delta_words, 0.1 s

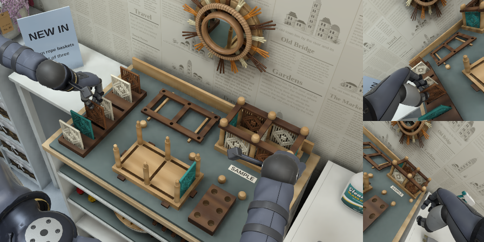R 236 913 585, 1 100 1, 46 -1 89, 9, tips 15 30 124, 15 64 125, 6 44 74, -10 40 66, -21 39 59. L -253 983 905, 1 100 0, -56 0 -83, 3, tips 15 -38 124, 24 -55 126, 6 -56 125, -10 -40 61, -20 -39 54. Base. Camera 1931, 1 76 65, 100 -1 0

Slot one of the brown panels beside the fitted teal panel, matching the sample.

R right 1 down 1 tipaway 0 open 1t500500500i500499500m500500500r500500500l500500500 L right 38 up 8 near 37 tipaway 1 close 3t501487495i498506498m500508496r500500498l500500498 B500500500
